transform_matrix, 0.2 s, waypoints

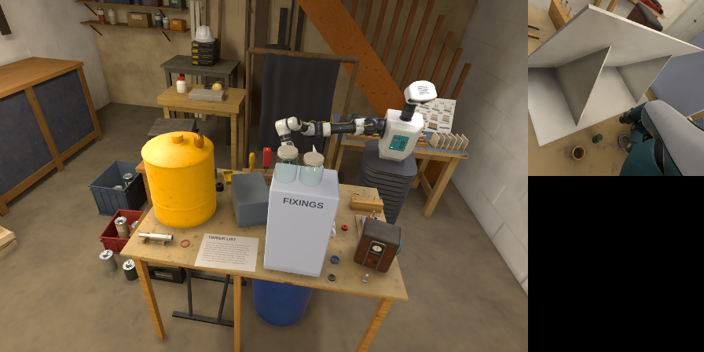R 445 -582 147, 0 0 -100, 72 70 0, 72, tips 15 -12 123, 15 106 124, 6 43 74, -10 40 66, -21 39 59. Base. Camera 1836 -363 1038, -79 -21 -57, -29 95 5
matrix: -0.698 0.716 0.004 0.445 0.716 0.698 -0.003 -0.582 -0.004 0.001 -1.000 0.147; gripper: 0.072; thumb: 0.015 -0.012 0.123; index: 0.015 0.106 0.124; middle: 0.006 0.043 0.074; ring: -0.010 0.040 0.066; little: -0.021 0.039 0.059
base: 0.000 0.000 0.000

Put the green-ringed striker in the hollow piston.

matrix: -0.697 0.717 0.002 0.455 0.717 0.697 0.000 -0.574 -0.001 0.002 -1.000 0.135; gripper: 0.050; thumb: 0.016 0.005 0.125; index: 0.015 0.094 0.126; middle: 0.006 0.043 0.075; ring: -0.010 0.041 0.066
